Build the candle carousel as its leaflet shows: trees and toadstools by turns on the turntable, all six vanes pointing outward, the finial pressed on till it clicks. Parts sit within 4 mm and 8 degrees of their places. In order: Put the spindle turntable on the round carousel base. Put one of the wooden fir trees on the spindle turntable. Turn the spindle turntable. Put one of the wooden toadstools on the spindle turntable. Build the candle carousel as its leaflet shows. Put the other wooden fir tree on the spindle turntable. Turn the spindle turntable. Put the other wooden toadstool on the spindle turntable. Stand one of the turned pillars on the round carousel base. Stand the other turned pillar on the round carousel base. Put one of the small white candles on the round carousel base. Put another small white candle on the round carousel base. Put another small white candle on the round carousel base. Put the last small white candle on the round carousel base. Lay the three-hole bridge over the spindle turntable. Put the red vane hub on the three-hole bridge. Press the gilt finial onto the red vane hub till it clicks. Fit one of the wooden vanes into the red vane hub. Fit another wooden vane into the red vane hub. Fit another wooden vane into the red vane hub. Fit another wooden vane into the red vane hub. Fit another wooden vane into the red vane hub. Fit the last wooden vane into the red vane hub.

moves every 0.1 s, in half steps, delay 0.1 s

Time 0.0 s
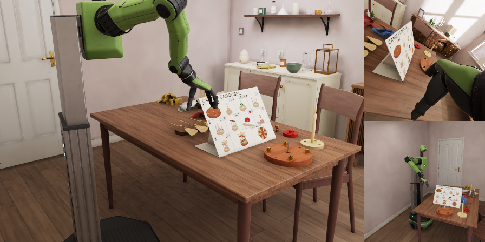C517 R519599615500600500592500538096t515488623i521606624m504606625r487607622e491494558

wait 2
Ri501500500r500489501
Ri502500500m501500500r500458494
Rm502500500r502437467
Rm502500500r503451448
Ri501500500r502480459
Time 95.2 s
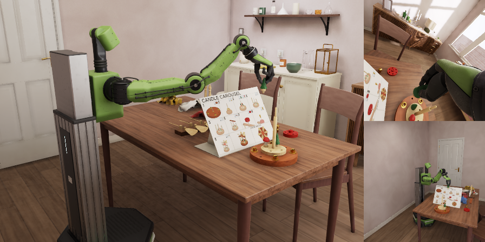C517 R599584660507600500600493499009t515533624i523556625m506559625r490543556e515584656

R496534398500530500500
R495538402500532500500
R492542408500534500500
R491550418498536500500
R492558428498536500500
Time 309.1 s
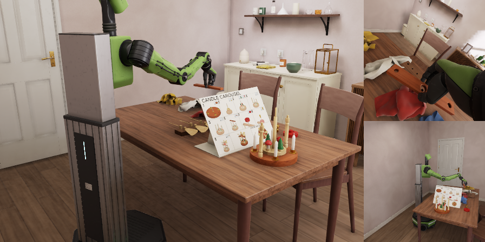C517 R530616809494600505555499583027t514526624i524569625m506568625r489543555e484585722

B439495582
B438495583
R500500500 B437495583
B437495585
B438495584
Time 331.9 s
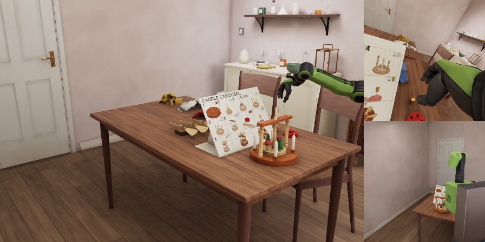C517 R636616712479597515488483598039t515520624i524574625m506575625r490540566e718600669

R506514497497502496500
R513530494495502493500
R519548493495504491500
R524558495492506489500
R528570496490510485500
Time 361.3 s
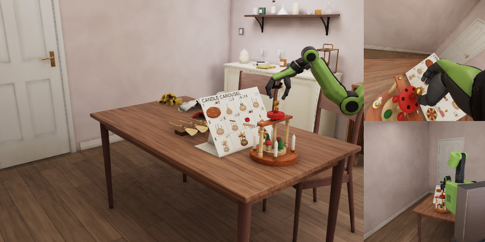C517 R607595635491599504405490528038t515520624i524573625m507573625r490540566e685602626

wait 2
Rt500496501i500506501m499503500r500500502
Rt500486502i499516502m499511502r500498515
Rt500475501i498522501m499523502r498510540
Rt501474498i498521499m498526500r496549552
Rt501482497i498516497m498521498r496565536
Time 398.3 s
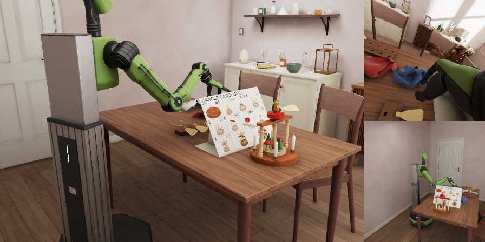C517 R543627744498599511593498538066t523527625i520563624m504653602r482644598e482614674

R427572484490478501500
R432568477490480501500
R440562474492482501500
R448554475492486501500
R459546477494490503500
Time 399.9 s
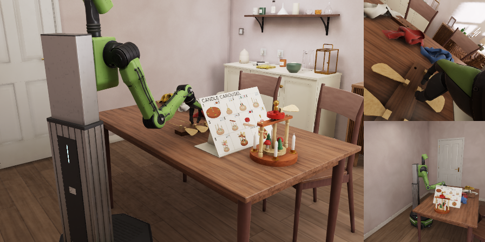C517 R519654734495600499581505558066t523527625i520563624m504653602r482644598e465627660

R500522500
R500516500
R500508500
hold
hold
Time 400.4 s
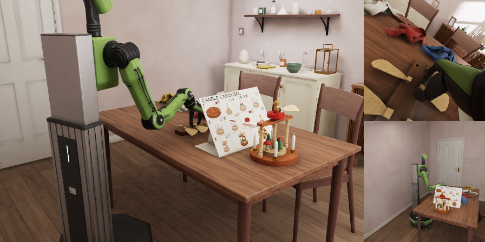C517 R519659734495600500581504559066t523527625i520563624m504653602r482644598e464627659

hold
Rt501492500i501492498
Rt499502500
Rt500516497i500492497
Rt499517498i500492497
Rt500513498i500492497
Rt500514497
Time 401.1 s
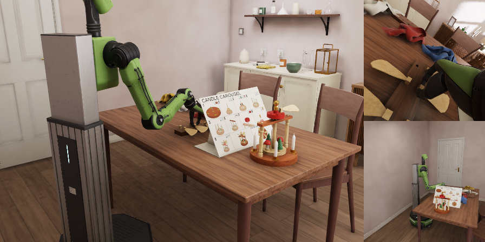C517 R519659734495600500581504559056t523533625i522557623m504653602r482644598e464627659

Rt499516496
Rt498516496
Rt498516495
Rt498516495
Rt499516495
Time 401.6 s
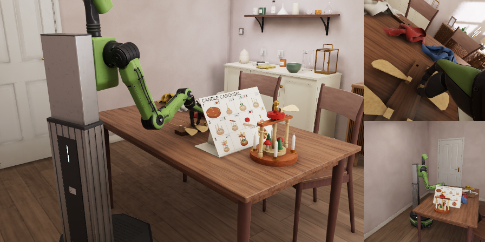C517 R519658733495600500581504559054t522536625i522558624m504653602r482644598e464627659

hold
R500498500
R500490500
R500478502
R500470502
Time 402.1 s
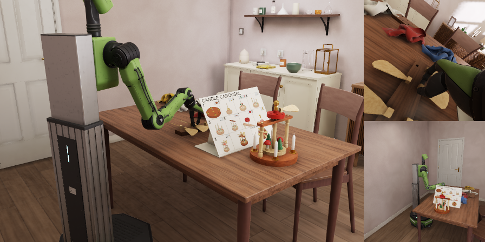C517 R519657733495600500581504559054t522537625i523560624m504653602r482644598e464627659

R500468500
R500480500
hold
hold
hold
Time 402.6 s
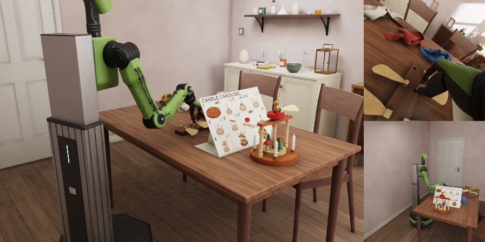C517 R519652734495600499581504558054t520538625i523560624m504653602r482644598e465627660

hold
hold
R498502498
hold
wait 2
R506484503500502500500
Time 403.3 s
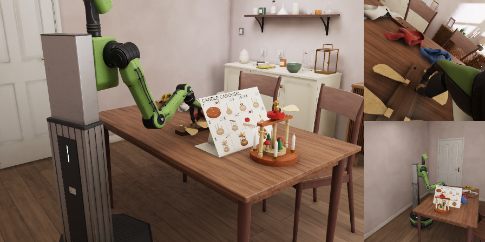C517 R519652733495600499581504558054t520538625i523560624m504653602r482644598e465627660

R513466508498504502500
R524450515498506502500
R531444520500508502500
R541432521500510500500
R549422520500512500500
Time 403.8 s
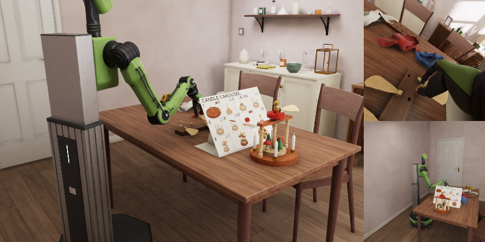C517 R524642737494600499584505554054t520538625i523560624m504653602r482644598e470623666

R554416515500514500500
R556414511500516502500
R559412502500518502500
R560412494500520500500
R560416484500522500500
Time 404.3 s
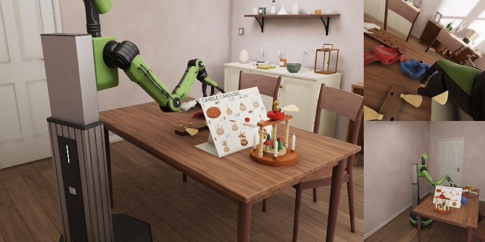C517 R539619740493600500591506541054t520538625i523560624m504653602r482644598e485611677

R563420473500524500500
R566426465498526500500
R567430455500528500500
R565438445500530500500
R564448437500530500500
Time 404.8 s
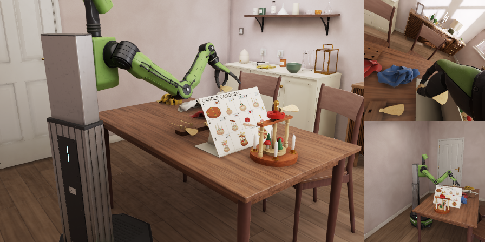C517 R556599732492600502598507518054t520538625i523560624m504653602r482644598e499596680

R563456429500532500500
R562464423500534500500
R558474420500534500500
R554482418500534500500
R549488417500534500500
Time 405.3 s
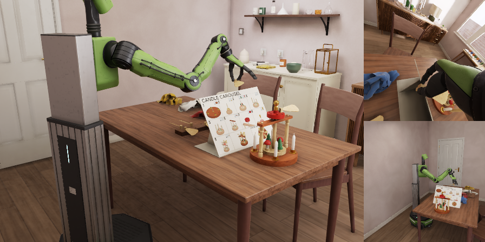C517 R573589713492600505599508488054t520538625i523560624m504653602r482644598e509584673

R543492416500534500500
R539496416500534500500
R535498417500534500500
R529502417500534500500
R525504418500534500500
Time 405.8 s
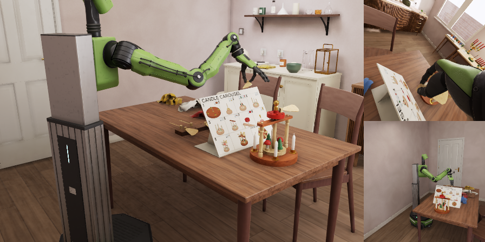C517 R585588689494600507589509455054t520538625i523560624m504653602r482644598e516578660

R521506418500534500500
R520506421500534500500
R516506423500534500500
R512506424500534500500
R510506426500534500500
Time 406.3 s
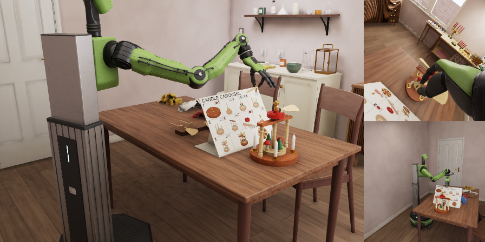C517 R591589669496600509570509429054t520538625i523560624m504653602r482644598e518574650

R508506426500534500500
R505506429500534500500
R503508429500534500500
R503510429500534500500
R502512427500534500500
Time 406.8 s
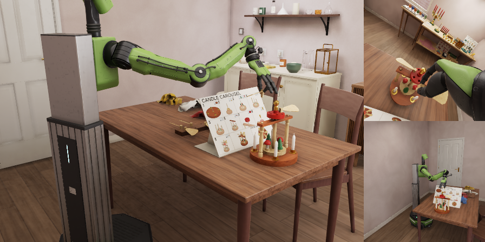C517 R593591650498599510544510411054t520538625i523560624m504653602r482644598e519570643

R506518425500530500500
R511524428498524500500
R517534443500514500500
R517540463500504500500
R513538480
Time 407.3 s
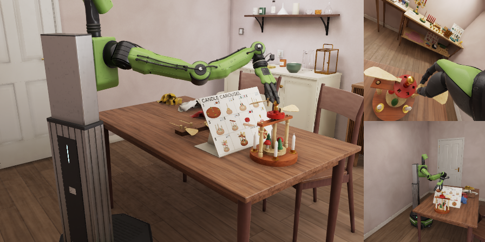C517 R597599633499599510527510404054t520538625i523560624m504653602r482644598e520567638

R507530493
R502518500500502500500
hold
hold
hold
hold
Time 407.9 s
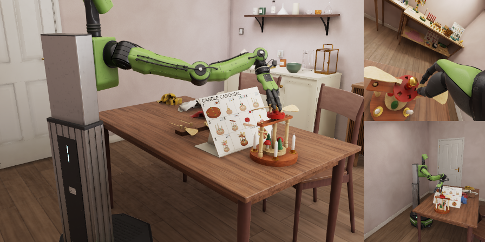C517 R598603632499599510526510404054t520538625i523560624m504653602r482644598e519568639

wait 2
R498502498498502498500
R498506498496504497500
R500510498
R500510500
R500508500
R500506500500498500500
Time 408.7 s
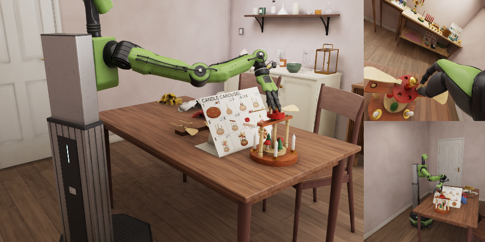C517 R598605632501600508525508403054t520538625i523560624m504653602r482644598e519569639

R500506500498494502500
R502504498499490504500
R504504497499486504500
R504502497499486504500
R502504498498492502500
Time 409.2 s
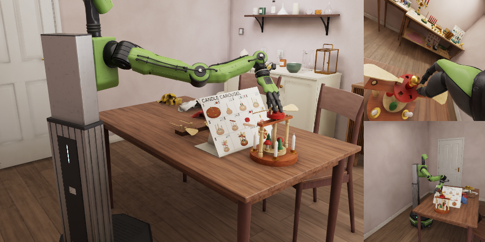C517 R599606632498600507531507405054t520538625i523560624m504653602r482644598e519570639

R500508500
R500510500
R500512500
R500510500
R498510500
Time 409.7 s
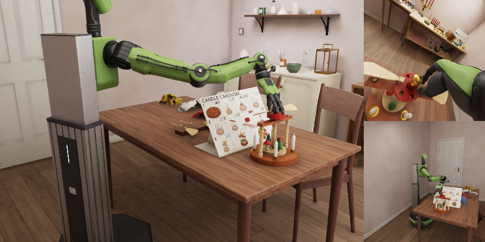C517 R599609631497600506534507406054t520538625i523560624m504653602r482644598e519570639

R498506500
hold
hold
hold
hold
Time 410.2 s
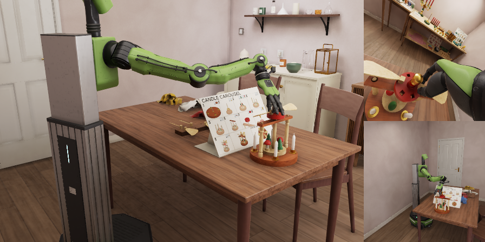C517 R599610631497600506534507406053t520538625i523560624m504653602r482644598e519570639

R498504502502506498500
R497504504503514496500
R495504507503522494500
R495504509505528489500
R493504509504532487500
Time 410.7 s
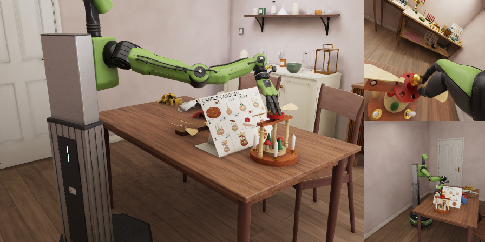C517 R598610632503600509520508402053t519538625i523560624m504653602r482644598e519571640

R493504509504532487500
R493506511504532485500
R495506511504534485500
R495506511502534484500
R496506513502532482500
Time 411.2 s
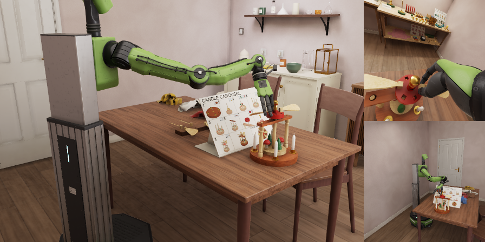C517 R598610634518598509495510401053t518538625i523560624m504653602r482644598e518572640

R496506513499530480500
R496506513499528480500
R497506510499524480500
R497508508498520482500
R499508506498514484500
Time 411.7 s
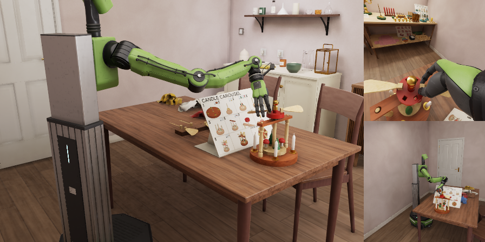C517 R597610637537593502472513405053t518538625i523560624m504653602r482644598e517576641

R499506506498510488500
R501506504
R500506502500502498500
hold
hold
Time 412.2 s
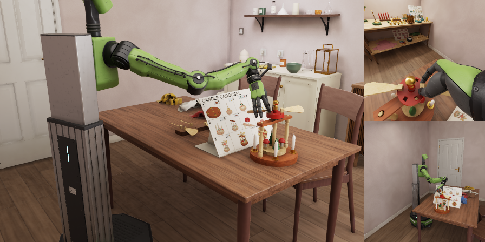C517 R597611637544590498468514406053t518538625i523560624m504653602r482644598e516579640

hold
Rt504491500i500504500
Rt508493500
Rt509493499i499504500
Rt504490500i500504500
Rt498494500i500502500
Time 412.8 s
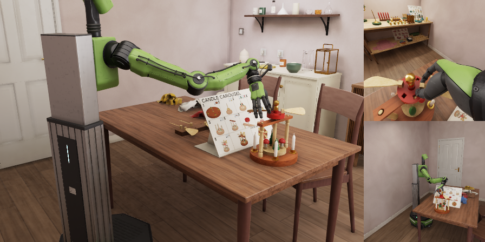C517 R598612637544590498467514406063t526531624i523564624m504653602r482644598e516579640

Rt496498501
Ri500499500
Rt498503500i499497501
Ri499496500
Rt499500500i499498501
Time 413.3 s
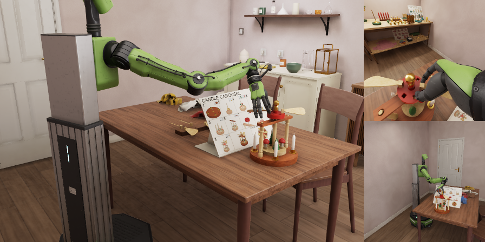C517 R598611637544590498468514406066t522528625i522564625m504653602r482644598e516579640

Rt500499500i499500501
Ri499501501
Rt500499500i499502501
Ri500503500
R500494500t500500499i500503500
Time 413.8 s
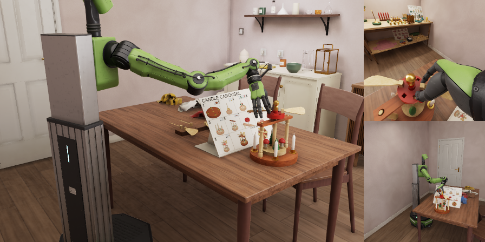C517 R598611637544590498468514406066t522527625i521563625m504653602r482644598e516579640

R500484500500500498500t500501500i501503500
R500474502499500496500t500502500i501500500
R498468500499500494500t500502499i500498500
R498474500t500501500
Rt500501500
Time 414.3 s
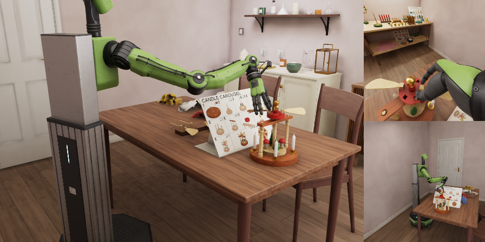C517 R598606638546589498468515406065t522529624i521564625m504653602r482644598e516578638

R500496500t500501500
Rt501500500
hold
Rt500500499
hold
Rt500501499
R498500502t500503499
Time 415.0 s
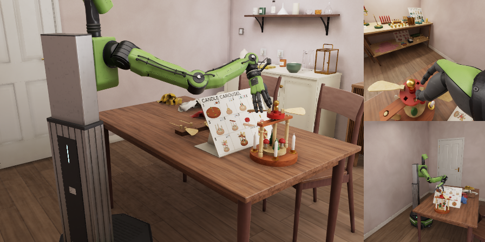C517 R598605638547588498468515406063t523530623i521564625m504653602r482644598e516578638

R496494513503498504500t500502500
R492486527505494507500
R494478543507488509500
R498474557509480509500
R503472568511474507500
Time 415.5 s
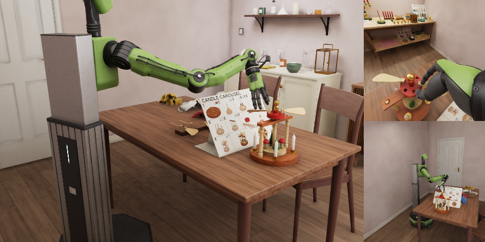C517 R596601644542591505473517405061t523532623i521564625m504653602r482644598e517577641

R504472576511470505500t500499500
R503470580510466503500
R499472583508464503500
R495474583508464503500
R493476582506464501500
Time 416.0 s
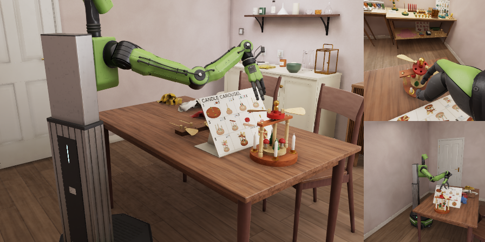C517 R596594666534591524501525403062t523531623i521564625m504653602r482644598e518575650

R489478580504464499500
R486480579504464499500
R482482579502464502500
R480484577502464502500
R476488574500464500500
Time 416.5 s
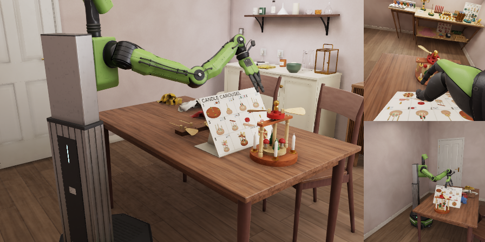C517 R591589687522591536533528410062t523531623i521564625m504653602r482644598e517576659

R473490572500464498500
R471492570498464498500
R469496569498464500500
R465500567496464501500
R462502566496464499500
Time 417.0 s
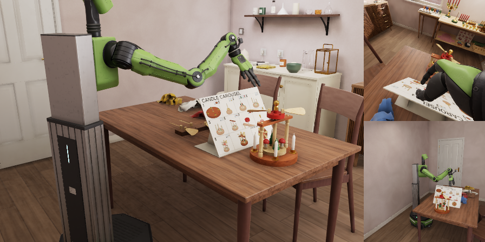C517 R583587706510591539560526425062t523531623i521564625m504653602r482644598e514579668

R460506562496464499500
R458510560494464501500
R455512558494464501500
R453516555494466499500
R450522551494466499500
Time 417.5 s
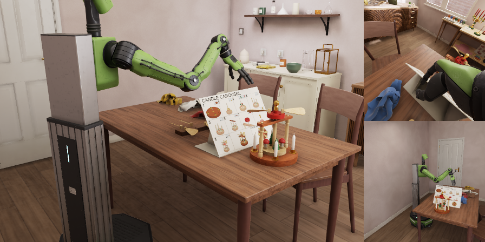C517 R569590722497594535584521450062t523531623i521564625m504653602r482644598e508585676

R448524547492464501500
R445528544492464501500
R443532542492466501500
R441536538492466501500
R440540532492466501500
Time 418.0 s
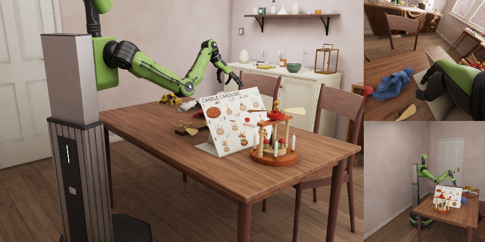C517 R554599733487596526596519478062t523531623i521564625m504653602r482644598e500594680

R437544529490466503500
R435548525490466503500
R432552519490464503500
R433556513490466503500
R437556512492466503500
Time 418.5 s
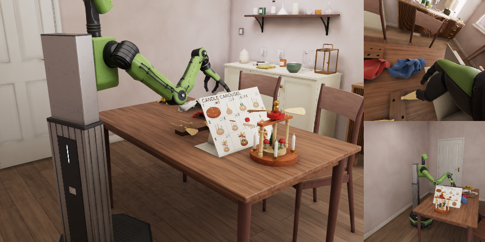C517 R538610737480597513598520505062t523531623i521564625m504653602r482644598e492603681

R442556516494466501500
R448558519499466496500
R452560521503466492500
R454562516505466489500
R455568514505466489500
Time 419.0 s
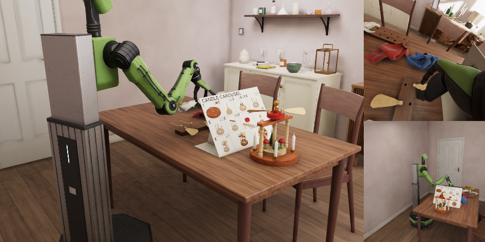C517 R524626740481598504592516535062t523531623i521564625m504653602r482644598e479614678

R457576512505468489500
R461580507505472489500
R468574502505480491500
R480566499503486494500
R490552499503492496500
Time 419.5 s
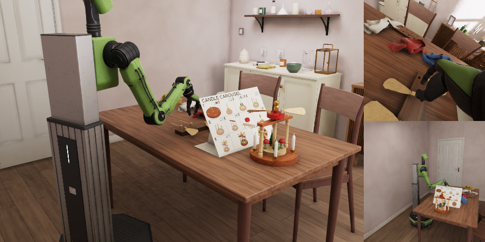C517 R515646742489599504582507557062t523531623i521564625m504653602r482644598e465625669

R494538501
R498520500
hold
hold
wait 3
R498512498
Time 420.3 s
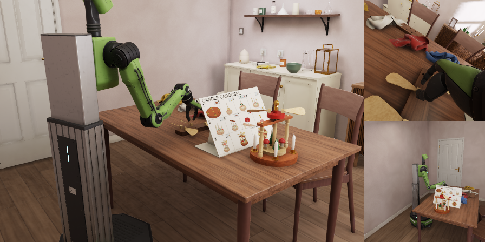C517 R514653742490599505580505559062t523531623i521564625m504653602r482644598e462627665

R498526498
R498530498500498500500
R500524500
R500514500
hold
